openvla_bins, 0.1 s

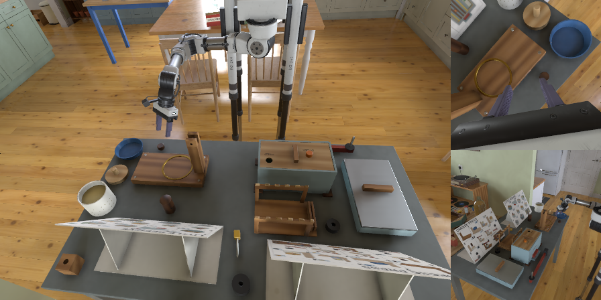R -271 -84 1063, -21 85 48, -73 -46 50, 57. Base. Camera 848, -8 -67 -74

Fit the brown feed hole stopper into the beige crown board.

118 136 143 128 130 130 131 128 128 128
